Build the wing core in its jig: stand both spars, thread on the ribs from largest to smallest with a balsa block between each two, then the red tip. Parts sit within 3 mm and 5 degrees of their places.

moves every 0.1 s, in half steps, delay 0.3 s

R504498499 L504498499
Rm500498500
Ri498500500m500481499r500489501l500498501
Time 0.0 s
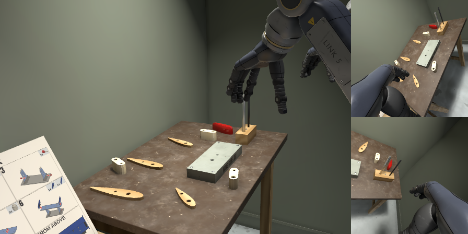C517 R618556523500600500454500589096t515488623i521606624m504606625r487607622l472604602e690555494 L544546414500600500546500411096t515512623i521394624m504394625r487393622l472396602e578552345

Ri496500500m500456485r500458494l502476507
Ri495500500m502446462r502437467l506446496
Rm502460457r503451448l507440468
Ri498500500m502484470l505463455
Rl501490466
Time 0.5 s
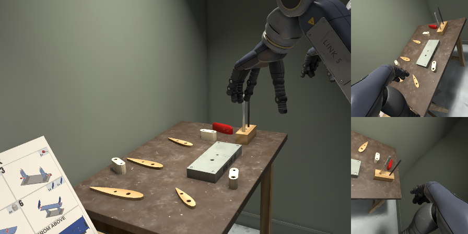C517 R618556523500600500454500589085t515488623i518605624m504571616r487575619l473588608e690555494 L544546414500600500546500411096t515512623i521394624m504394625r487393622l472396602e578552345

Rm500499494l500500486
Rm500500496r500500498l500502495
Rm500500497r500501496l500501497 B502500502
B507500508
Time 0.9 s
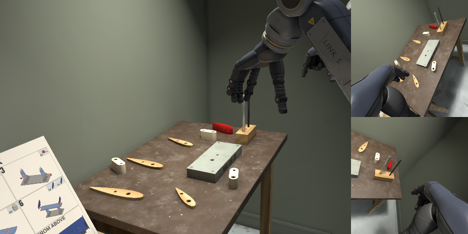C517 R618556523500600500454500589072t515488623i515605624m506544578r490540571l479538564e690555494 L544546414500600500546500411096t515512623i521394624m504394625r487393622l472396602e578552345

R502500500r500500498 B514500517
Rr500500499 B521500526
B528500533
B535500540
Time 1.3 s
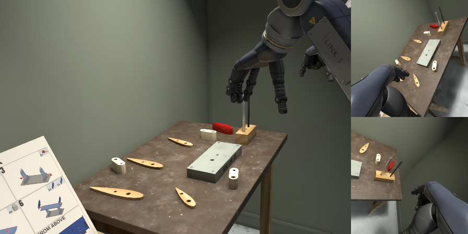C517 R615556523500600500453500588072t515488623i515606624m506544575r490540567l478539560e689555495 L543545413500600500547500412096t515512623i521394624m504394625r487393622l472396602e578552345

B540501547
B544501554
B549502559
B553502562
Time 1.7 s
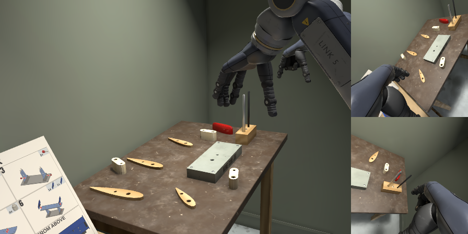C517 R595556526500600500443500582072t515488623i515606624m506544575r490540566l478539560e673555505 L535546409500600500557500418096t515512623i521394624m504394625r487393622l472396602e578552345

B555502565
B556502568
B558502570
L504498497 B558503569
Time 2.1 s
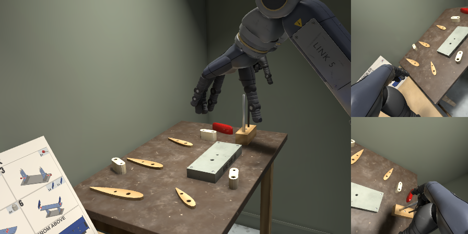C517 R556556525500600500427500569072t515488623i515606624m506544575r490540566l478539560e634555521 L522546397500600500573500431096t515512623i521394624m504394625r487393622l472396602e577552344

B557503568
B556502566
B553502564
R504498501 B550502560
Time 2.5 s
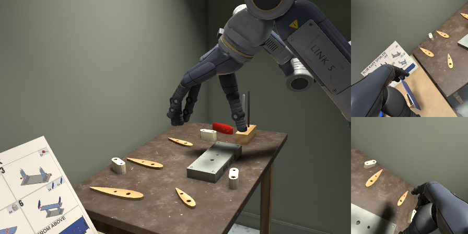C517 R522556517500600500416500554072t515488623i515606624m506544575r490540566l478539560e604555527 L513546385500600500584500446096t515512623i521394624m504394625r487393622l472396602e577552343

B546501555
B541501549
B535501542
B529500535
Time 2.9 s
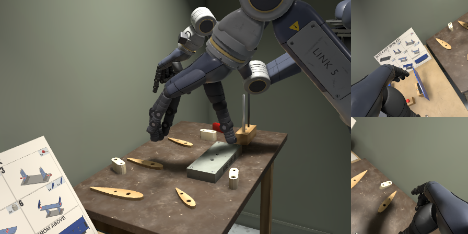C517 R490556502500600500407500537072t515488623i515606624m506544575r490540566l478539560e567555528 L506546371500600500593500463096t515512623i521394624m504394625r487393622l472396602e577552342

B523500527
B516500519
B509500511
hold
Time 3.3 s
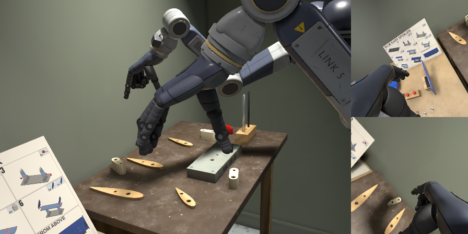C517 R469556488500600500403500524072t515488623i515606624m506544575r490540566l478539560e539555523 L502546360500600500597500476096t515512623i521394624m504394625r487393622l472396602e577552341

hold
hold
hold
hold
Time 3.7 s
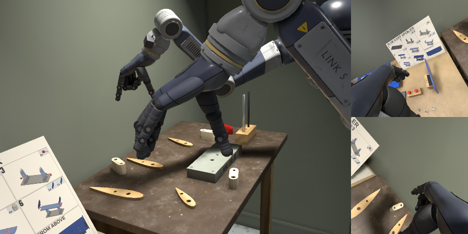C517 R467556486500600500403500523072t515488623i515606624m506544575r490540566l478539560e536555522 L502546359500600500597500478096t515512623i521394624m504394625r487393622l472396602e577552341

hold
hold
hold
hold
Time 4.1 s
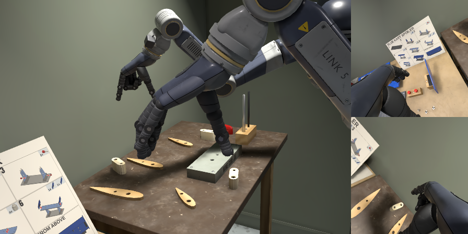C517 R467557486500600500403500523072t515488623i515606624m506544575r490540566l478539560e536555522 L502546359500600500597500477096t515512623i521394624m504394625r487393622l472396602e577552341

Re499490513
Re496478529
Re495470536
Re495466536
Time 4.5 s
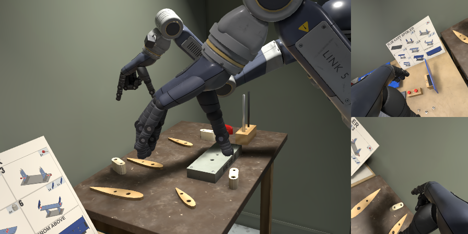C517 R467556486500600500403500522072t515488623i515606624m506544575r490540566l478539560e536555522 L502546359500600500597500477096t515512623i521394624m504394625r487393622l472396602e577552341

Re497466535
Re497472523
L502498502
hold
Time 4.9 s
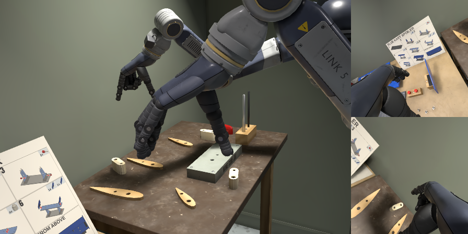C517 R467556486500600500403500523072t515488623i515606624m506544575r490540566l478539560e535549530 L502546359500600500597500477096t515512623i521394624m504394625r487393622l472396602e577552341

hold
R513500524501492494500t500505501i500495501
R526500548503484485500t500512501i500489501
R540498573507474476500t500513501i500488501
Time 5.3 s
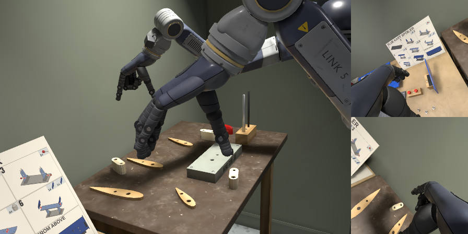C517 R467556486500600500403500523072t515488623i515606624m506544575r490540566l478539560e535546533 L502546359500600500597500477096t515512623i521394624m504394625r487393622l472396602e577552341

R551498589508466472500t500513500i500486500
R559500596508460472500t500512500i500487500e528494566
R565500595508458470500t500513500i500487500e535478579
R571498594506458470500t500507500i500497500e546458591
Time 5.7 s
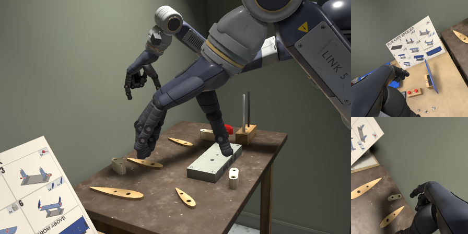C517 R473556498513599505401513508053t515500624i515593625m506544575r490540566l478539560e537546539 L502546359500600500597500477096t515512623i521394624m504394625r487393622l472396602e577552341

R574498591502458471500t500510500i500491500m500500499r500500499l501500499e559448596
R580500588496458472500t500501500i500497500m500500499r499500500l501500500e565446588
R585500582492460473500t500502500i500496500m500499500r499500500e574446581
R592500577489460476500t500505499i500493499m500499500r500500499e581442573
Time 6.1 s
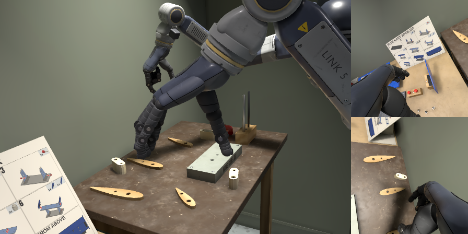C517 R488557519531594518409534478034t515513624i515581625m506544574r490540566l478539560e545542556 L502546359500600500597500477096t515512623i521394624m504394625r487393622l472396602e577552341

R597500572485460477500t501520496i502480496m500500498r500500497l500500498e589446565
R599500565481460477500t500504500i500496500m500501500r501500500l500500499e595450554 Le496498501
R603498560476460481500t500495501i499508501r500500501l500500501e599450545
R607502553468462484500l500500501e603458536
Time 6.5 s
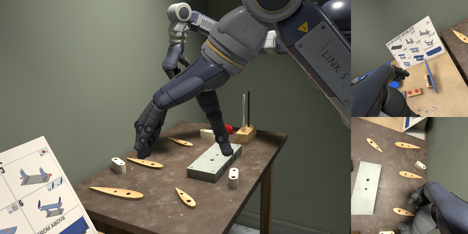C517 R508557537542588524428548450023t515519624i516572625m506543574r490540566l479539560e562530575 L502546359500600500597500477096t515512623i521394624m504394625r487393622l472396602e577552341

R612504546463462487500m500500501e603464525
R616508537457464491500e606474517
R616512529452466496500e604502511
R611524522449468498500e595522505
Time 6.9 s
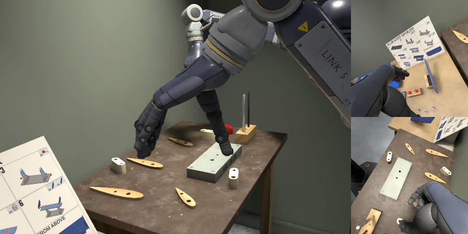C517 R530557549546587520454542422025t515519624i515575625m506544574r490540566l478539560e584520586 L502546359500600500597500477096t515512623i521394624m504394625r487393622l472396602e577552341

R599538516451474498500e582528499
R565544509465484499500e551520498
R529542504484492499500e516514499
R508526500
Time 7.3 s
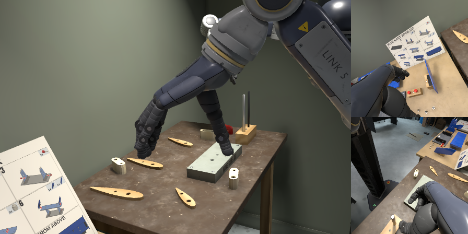C517 R555561555545589500478511403026t515518624i515575625m506544574r490540566l478539560e607519588 L502546359500600500597500477096t515512623i521394624m504394625r487393622l472396602e577552341

hold
hold
R504500499500500500500
R504502501t500505500i500497500
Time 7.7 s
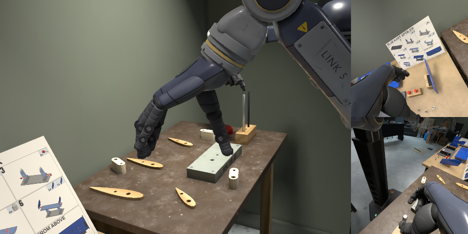C517 R561568555546588492483500401026t515518624i515575625m506544574r490540566l478539560e614523588 L502546359500600500597500477096t515512623i521394624m504394625r487393622l472396602e576552341

R504516501i500496500
R506530501t500505500
R506538501t500504500i500496500
R504540499t500504500i500496500
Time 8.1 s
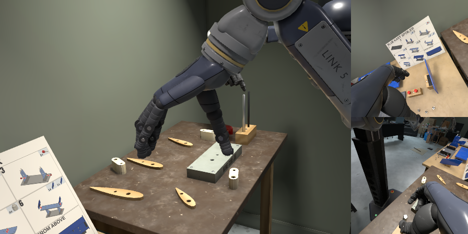C517 R561569555546588492483500401023t515521624i515574625m506544574r490540566l478539560e614523588 L502546359500600500597500477096t515512623i521394624m504394625r487393622l472396602e576552341

R504534499t500504500i500496500e500510500
R504522499t500504500i500496500e500502500
R502510500t499504500i499496500e500502500
Rt499504500i499496500e500502500
